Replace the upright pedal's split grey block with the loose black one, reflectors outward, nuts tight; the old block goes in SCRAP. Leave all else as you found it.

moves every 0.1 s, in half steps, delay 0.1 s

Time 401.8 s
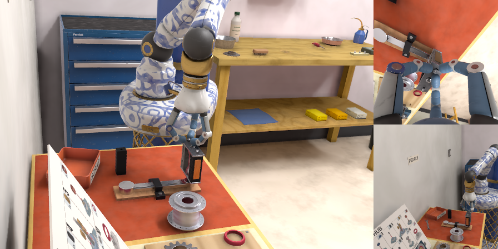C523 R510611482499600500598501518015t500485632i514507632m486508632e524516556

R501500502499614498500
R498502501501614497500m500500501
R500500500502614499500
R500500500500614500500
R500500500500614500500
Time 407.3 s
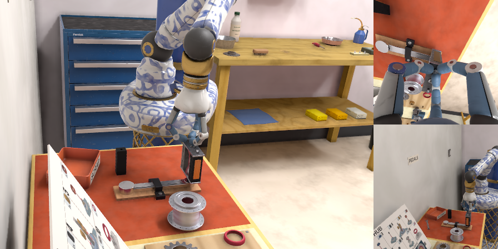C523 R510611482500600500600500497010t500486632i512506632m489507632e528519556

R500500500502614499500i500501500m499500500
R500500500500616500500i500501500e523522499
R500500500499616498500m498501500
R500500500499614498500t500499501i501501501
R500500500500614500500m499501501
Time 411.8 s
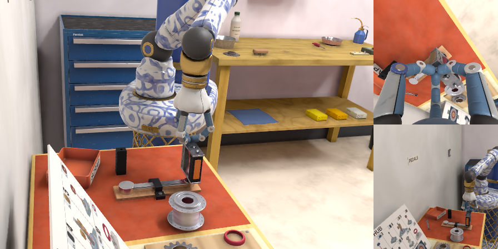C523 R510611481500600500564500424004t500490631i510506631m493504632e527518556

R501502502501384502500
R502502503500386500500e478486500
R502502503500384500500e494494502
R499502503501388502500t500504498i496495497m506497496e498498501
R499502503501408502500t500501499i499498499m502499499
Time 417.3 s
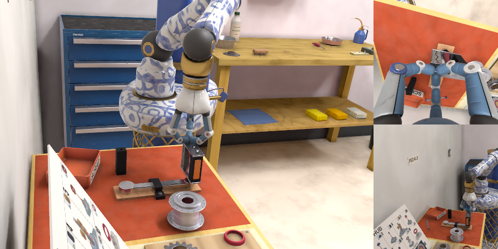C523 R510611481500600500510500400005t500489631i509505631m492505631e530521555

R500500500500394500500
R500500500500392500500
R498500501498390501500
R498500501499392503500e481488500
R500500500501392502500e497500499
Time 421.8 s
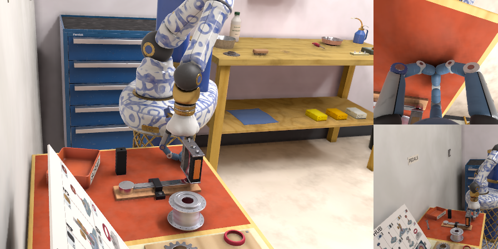C523 R506639509499600500600501503003t500490631i509504631m492505631e528516560

R500510500t500501500i498499499m502499499
R500510500500500500500t500499501i501499501m500501501
Rt500498502i501500501m499501501
R500508500t500497502i502501501m498501501
Rt500496502i503501501m497502501
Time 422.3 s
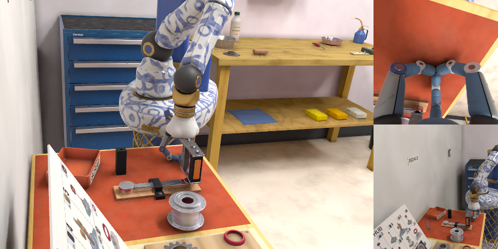C523 R506640509500600500600500502004t500490629i510504630m491505630e528517559

Rt500495501i504502501m496503501
Rt500495502i505502502m496503502
Rt500494502i505503502m495503502
Rt500495503i505503503m495503503
Rt500495503i505503503
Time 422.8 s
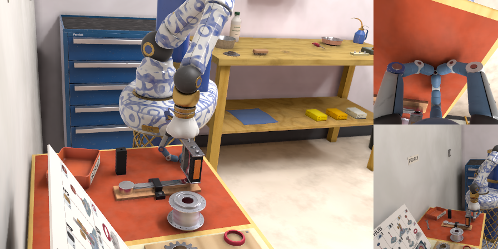C523 R506640509500600500600500502009t500487629i511505629m490507629e528517559

Rt500495504i505503504m495503504
R500500500
R500488500i505503505
R500472500500504500500m497502503
R499458498500510500500t500500501i500500501m500500501
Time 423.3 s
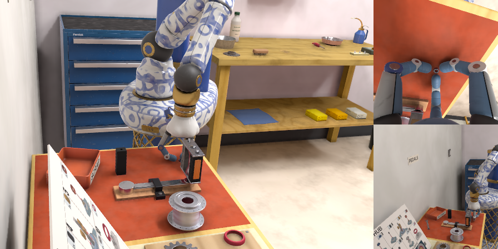C523 R506639509499600500600501502020t500482632i516508633m485509632e528516560

R500442496502518499500t500502500i498500499m501499500
R502424492502524499500
R503412486500530500500
R504410481500534500500
R506418468500536500500
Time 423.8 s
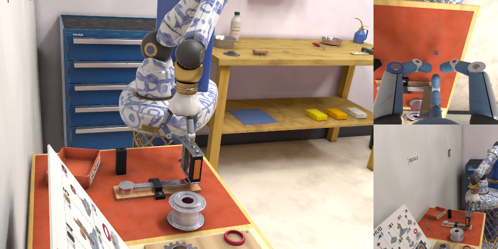C523 R507620506500600500598500481018t500483633i515508633m486509633e527511569

R509432454501536502500
R512448440501536502500
R515464424500538500500
R516478414499536498500
R520490404500536500500
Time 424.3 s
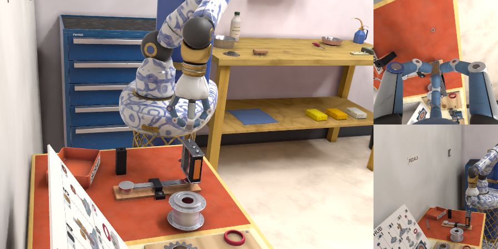C523 R510606491499600500587501450018t500483633i515508632m486509633e530514567

R520496404500534500500
R518500410499530498500
R514500429499524498500
R512500448497518499500
R508502469497510499500
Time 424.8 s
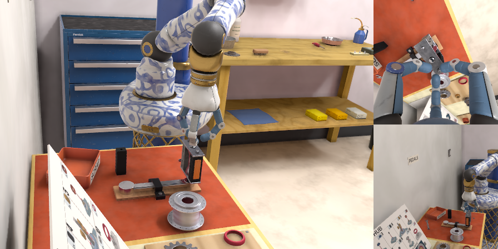C523 R514605470499600501570502429018t500483633i515508632m486509633e531528549

R503500486
hold
hold
hold
R498500501499544498500
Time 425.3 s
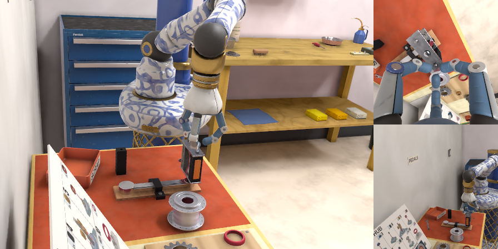C523 R515605467500600500568501427018t500483633i515508632m486509633e531530546

R500500500499588498500
R502500499500608500500
R500500500500610500500
R497500499499608498500
R498498501499610498500
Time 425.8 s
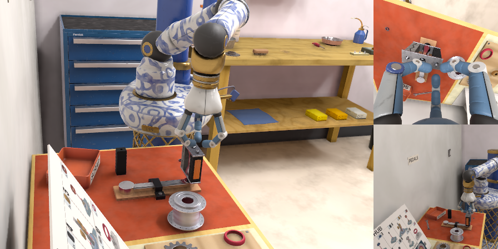C523 R515605467500600500494500400018t500483633i515508632m486509633e534534545

R500498500500608500500
R502500499500608500500
R499500498499610498500
R499500498499608498500
R498500501500610500500
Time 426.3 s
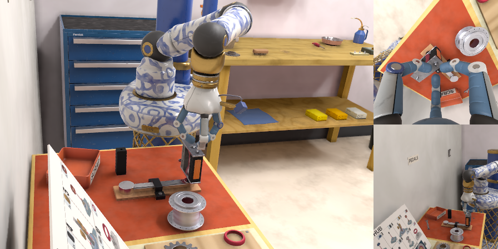C523 R515605466500600500413500450018t500483633i515508632m486509633e537540545

R500500500500608500500
R500500500499608498500
R500500500499608498500
R500500500500610500500
R500500500500610500500e502506499
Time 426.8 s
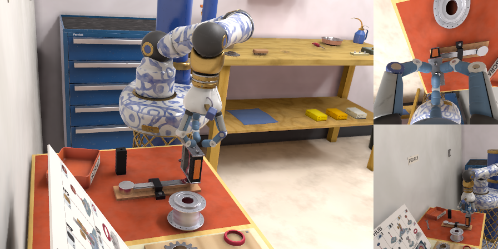C523 R515605466500600500410500545018t500483633i515508632m486509633e540545544

R499500498500610500500
R499500498499602498500
R499510498500566500500
R498518501
R500520500e501500502
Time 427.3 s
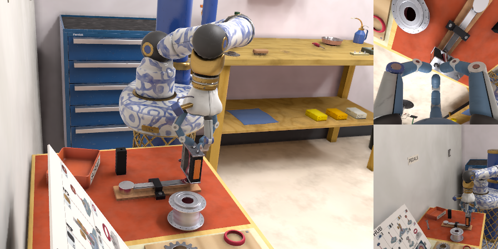C523 R515607466500600500468500595018t500483633i515508632m486509633e540548543

R500516500e499492503
R500514500e498490504
R500512500t500502500i498499500m502498500e498490504
R500506500t500505500i496498500m504497500
Ri496498500m504497500
